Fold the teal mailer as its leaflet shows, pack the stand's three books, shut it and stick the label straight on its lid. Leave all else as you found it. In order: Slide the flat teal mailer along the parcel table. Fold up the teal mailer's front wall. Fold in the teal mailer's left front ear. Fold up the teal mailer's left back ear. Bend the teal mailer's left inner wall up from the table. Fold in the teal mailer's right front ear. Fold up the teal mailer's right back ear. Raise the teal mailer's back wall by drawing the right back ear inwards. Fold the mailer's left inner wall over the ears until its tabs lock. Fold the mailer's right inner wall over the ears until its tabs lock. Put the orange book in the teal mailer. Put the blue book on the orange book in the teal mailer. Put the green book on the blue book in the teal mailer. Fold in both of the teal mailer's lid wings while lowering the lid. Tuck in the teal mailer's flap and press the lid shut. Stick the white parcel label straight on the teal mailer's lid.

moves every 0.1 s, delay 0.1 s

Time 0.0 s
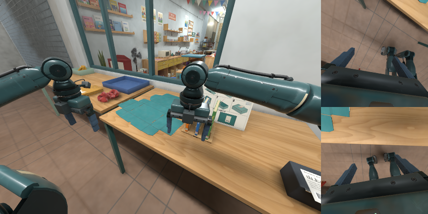C530 R522573319500600499595499467110e585528281 L424571331501600499594499467110e373539281 E518531

hold
R500497500 L500497500
R500491500e500491500 L500491500e500491500
R500485500e500484500 L500485500e500484500
R500484500e500483500 L500484500e500483500
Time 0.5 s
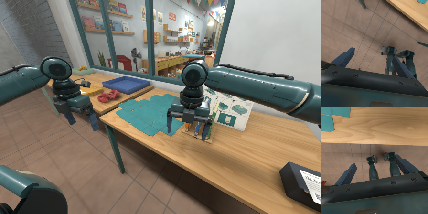C530 R521572319500600499595499467110e585529281 L424571331501600499594499467110e373540281 E518531

R500489500e500488500 L500489500e500489500
Le500495500
hold
hold
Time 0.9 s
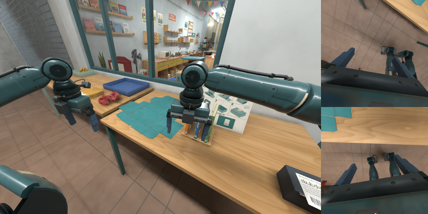C530 R521573319500600499595499468110e585528281 L424571331501600499594499467110e373539281 E518531

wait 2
B500501500
B500503499
B501506498
B502509497
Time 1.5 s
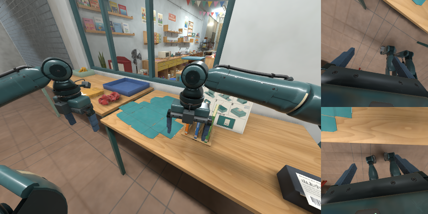C530 R521573319500600499595499467110e585528281 L424571331501600499594499467110e373539281 E518531

B502512497
B502514496
B502517495
B502519494
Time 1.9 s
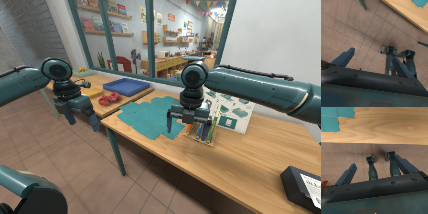C530 R521573319500600499595499467110e585528281 L424571331501600499594499467110e373539281 E518531

B503521494
B503524493
B504526492
B504528492
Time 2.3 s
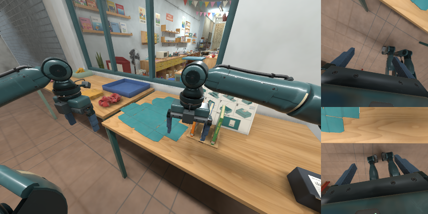C530 R521573319500600499595499467110e585528281 L424571331501600499594499467110e373539281 E518531

B504530492
B504531491
B505533490
B505534490
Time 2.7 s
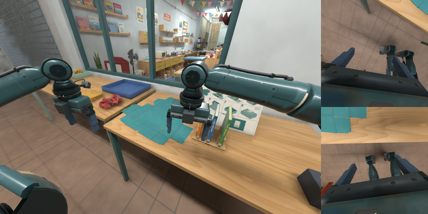C530 R521573319500600499595499467110e585528281 L424571331501600499594499467110e373539281 E518531

B505536490
B505537489
B505537489
B506538489
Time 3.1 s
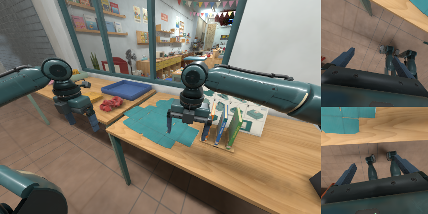C530 R521573319500600499595499467110e585528281 L424571331501600499594499467110e373539281 E518531

B506539488
B506539488
B505539489
B505539489
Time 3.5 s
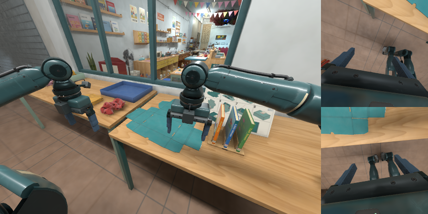C530 R522573319500600499595499467110e585527281 L424571331501600499594499467110e374539281 E518531

B506539488
B506538489
B505537489
B505537489
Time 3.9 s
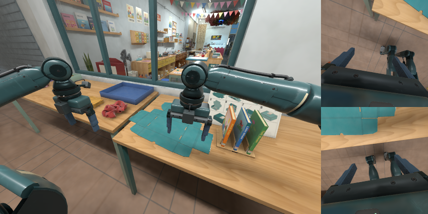C530 R521573319500600499595499467110e585527281 L424571331501600499594499467110e373539281 E518531

B505536489
B505535490
B505533491
B505531491
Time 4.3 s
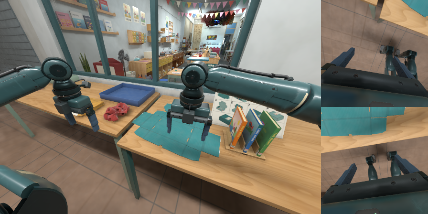C530 R521573319500600499595499467110e585527281 L424571331501600499594499467110e374539281 E518531

B504530491
B504528491
B504526492
B503524493
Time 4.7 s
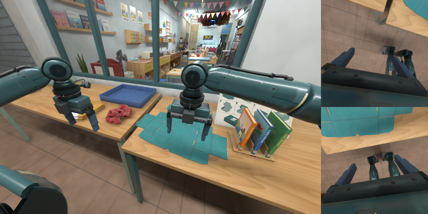C530 R522573319500600499595499467110e585528281 L424571331501600499594499467110e374539281 E518531

B503522494
B503519495
B502517495
B502515495
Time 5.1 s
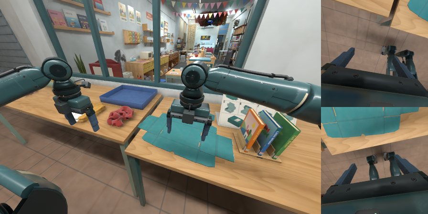C530 R522573319500600499595499467110e585528281 L424571331501600499594499467110e374539281 E518531

B501512496
B501509498
B501506499
B501504499
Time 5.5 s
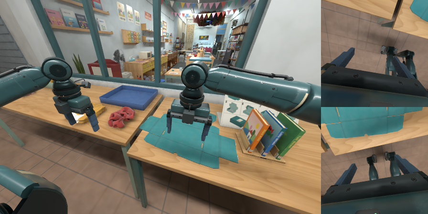C530 R521573319500600499595499467110e585527281 L424571331501600499594499467110e374539281 E518531

hold
hold
hold
E496502
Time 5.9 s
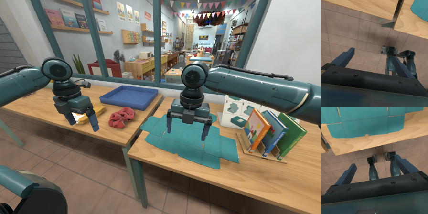C530 R521573319500600499595499467110e585528281 L424571331501600499594499467110e373539281 E518531

E476509
E445520
E416530
E403535
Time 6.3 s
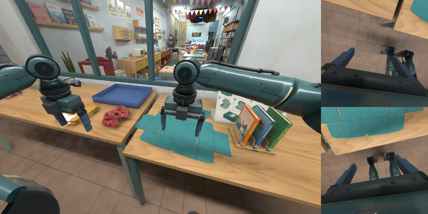C532 R513572321500600499597499476110e580527289 L415570324501600499597499475110e369538270 E513532

E411532
E439522
hold
hold
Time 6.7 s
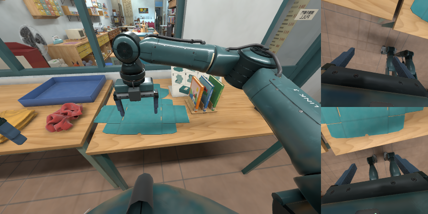C540 R477569322501600499599499514110e551524316 L384567288501600500599499513110e362535221 E491540

hold
hold
hold
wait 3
L499500501499501502500
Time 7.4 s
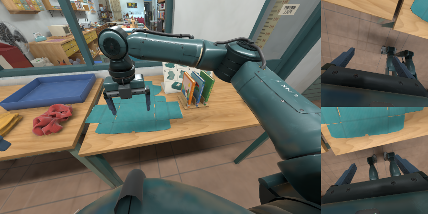C541 R473569321501600499598499518110e547523319 L382567284501600500598499517110e362535215 E489541

L499501503498502506500
L499501505498504509500
L500501508497506511500
L501502511497508513500e501483518
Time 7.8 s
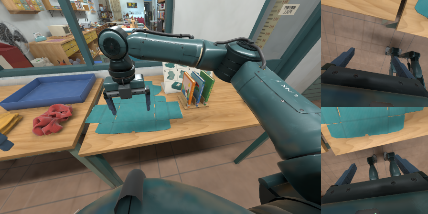C541 R473569321501600499598499518110e547523319 L381567285491600497599510513110e362531217 E489541

L503504514497511515500e502484523
L507506517496514516500e504482529
L512508522496516516500e506481535
L518512525496519516500e508485541
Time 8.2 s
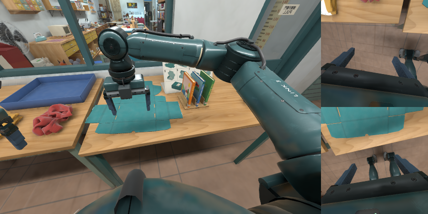C541 R473569321501600499598499518110e547523319 L384569292467594496594533494110e364523228 E489541

L526516527496523515500e511490546
L535521528497525512500e514496549
L544525527497527509500e517502551
L552529523498529507500e520510552
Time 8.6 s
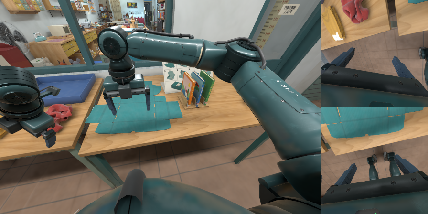C541 R473568321501600499598499518110e547523318 L397577304448585507577550461110e369518248 E489541

L559533518498529503500e520519549
L565535512498529499500e523525546
L568534505498529497500e525529542
L570531497499527494500e528530537
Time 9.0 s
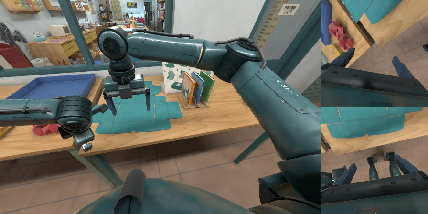C541 R473569321501600499598499518110e547523318 L424592310452584527550551430110e380525270 E489541

L568528491499524492500e525533530
L564523487499521490500e524533524
L558517485499518490500e524530519
L549512484499515491500e520525514
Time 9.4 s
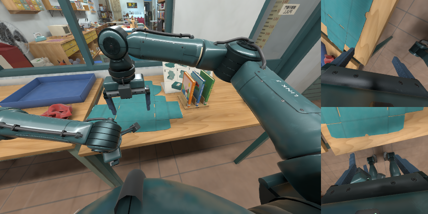C541 R473568321501600499598499518110e547523318 L453602305474589538528545415110e392539284 E489541

L540508485499512492500e515523509
L530506488499509493500e512518505
L519504492499506495500e509509503
L509501496e503503502
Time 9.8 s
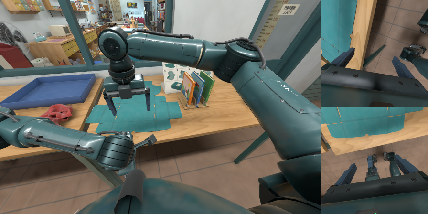C541 R473569321501600499598499518110e547523319 L469607299491591540518541411110e400549289 E489541

Le501503500
hold
hold
hold
hold
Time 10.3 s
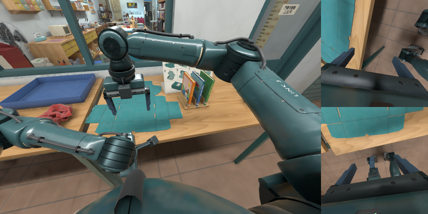C541 R473569321501600499598499518110e547523319 L470606298492591540518541410110e401551289 E489541

R499515517503501500500 L500503500500500500491
R499530535505502501500 L500506500500500500481
R499536542506503501500 L500507501
R499535542506503501500 L500507500500500500485
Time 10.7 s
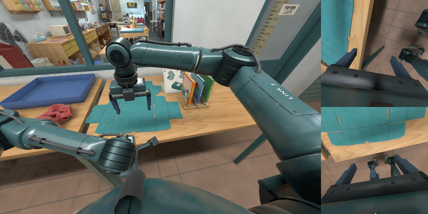C541 R473577331500600504599499516110e547527319 L470608298492591540518540410092e401551289 E489541

R499534540506503501500 L500506500
R499534540507503501497e495515501 L500506500500500500490
R499535541507502501500e494515500 L500507500
R499534541507502502496e492516500 L500507500500500500490
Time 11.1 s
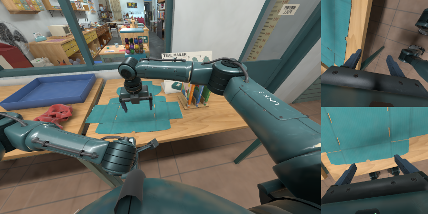C541 R473593349500599514599499512110e545534320 L470611298492591540518541410072e401553289 E489541

R499534541507503502500e489518499 L500507500e500502500
R498534541507503501500e485519497 L500506500500500500490e500501500
R498535541507502501500e481520496 L499506500e500503499
R498532538506502501500 L499506500
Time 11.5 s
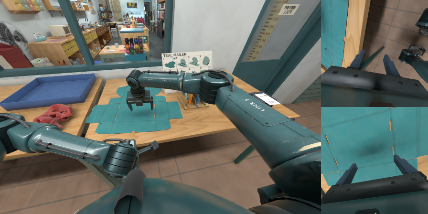C541 R473608367499597523600499508106e540542319 L470614298492591540518541410053e401554289 E489541

R499519523504502501500 L500504501
R499506508
R500500501
hold
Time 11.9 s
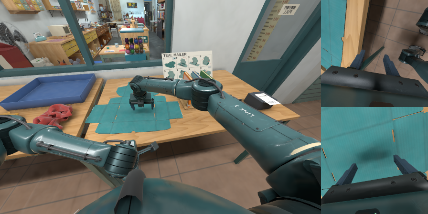C541 R473615375499596527600500506106e534548318 L470615299492591540518541410053e401555289 E489541

R499502500
R499514499
R499525498
R500521499
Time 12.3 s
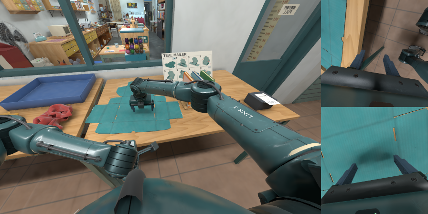C541 R472619375498596527600500506106e534549318 L470615299492591540518541410053e401555289 E489541

R500511499
R502507493500499500500 L500500500
R505507485499498501500
R509507474499497501500
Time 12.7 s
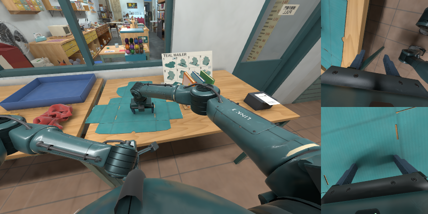C541 R473622373499596529600499507106e534552317 L470615299492591540518541410053e401555289 E489541

R512507464499497501500e531495507
R514507459498496501500
R516507455497495500500
R515507456498496500500 L500500500
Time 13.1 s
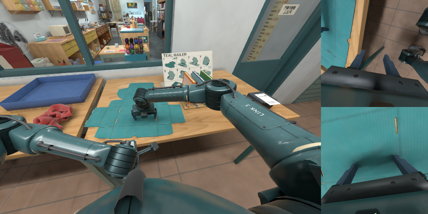C541 R477622359497596529599499513106e547549320 L470615299492591540518541410053e401555289 E489541

R515507460498496500500
R517507467498496500500e521498500
R520507477498497500500
R525507486498498500500
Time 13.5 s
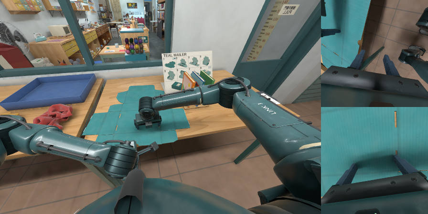C541 R483622344495595529598500520106e557547320 L470615299492591540518541410053e401555289 E489541

R527507493
R520507497
R510506499
R505500501498500500500
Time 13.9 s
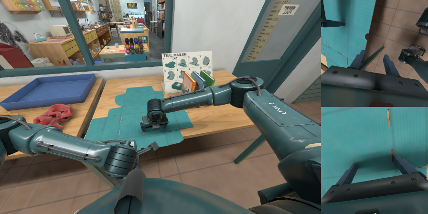C541 R491622341494596529598500522105e566547319 L470615299492591540518541410053e401555289 E489541

R503493504497500500500
R496493520494501499500
R489499534490502498500
R491509525492502499500
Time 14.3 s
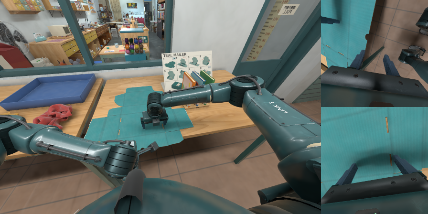C541 R490620347496598522598500521106e565546319 L470615299492591540518541410053e401555289 E489541

R497515509e491507500
R500511500e497502500
hold
R501510500
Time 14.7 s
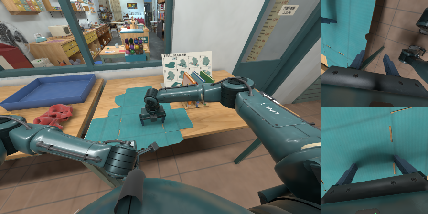C541 R489622352497598517598500519106e559547320 L470615299492591540518541410053e401555289 E489541

hold
R500510499
R500510496500499501500
R499510491
R501510484499498500500
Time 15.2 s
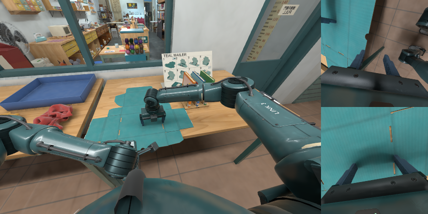C541 R489622351497598518598499519106e559547320 L470615299492591540518541410053e401555289 E489541

R503511477499497500500
R507511476499497500500
R508511477498497500500
R507511484
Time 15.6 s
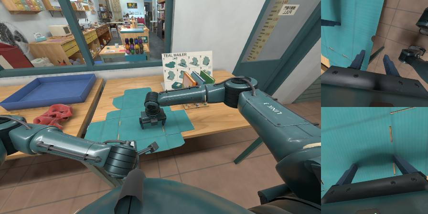C541 R489622345496598519597499522106e562547320 L470615299492591540518541410053e401555289 E489541

hold
hold
hold
R509511496498501500500
R515511497
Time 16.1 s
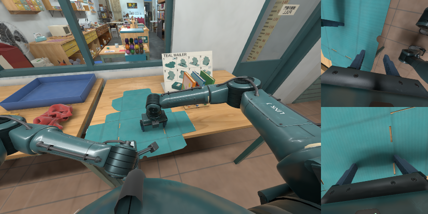C541 R490622342496598519597500524106e564547319 L470615299492591540518541410053e401555289 E489541

R518511500
R516511501
R512511500
R507509500499501500500
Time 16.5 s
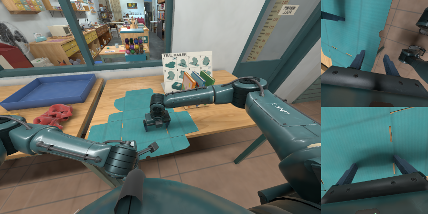C541 R495622342496598518597500524105e568547319 L470615299492591540518541410053e401555289 E489541

R505500499
R503491502e503493500
R487490517500502501500e486494503
R473495529500503501500e468500505
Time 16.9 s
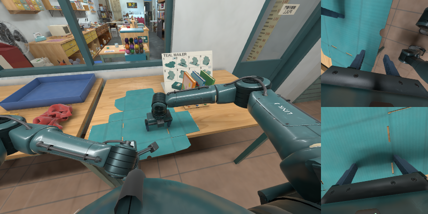C541 R496621342496599517597500523106e569545318 L470615298492591540518540410053e401555288 E489541

R479503522500503500500
R493508508
R500512500
R500513499
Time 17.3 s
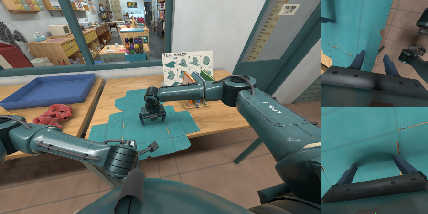C541 R489621351497599517598500519106e560546320 L470615298492591540518541410053e401555288 E489541

R500510500
hold
hold
hold
L499516507509499502500
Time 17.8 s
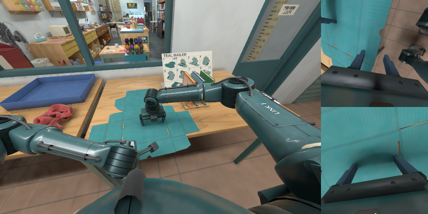C541 R489622351497598518598500519106e559547320 L470615299492591540518541410053e401555289 E489541

R500510500 L497530514516499503500
L496525521515499503500
L495510525511500502500
L496494517
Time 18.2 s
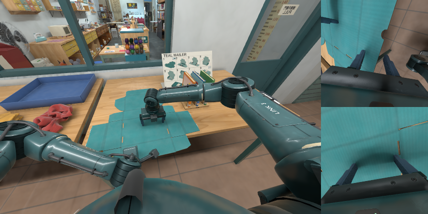C541 R489622351497598518598499519106e559547320 L469624304488583555517556419053e404561289 E489541

L497482507501500500497
L498474506498500500500
L498472510494500499500e491476501
L497473516488501496500
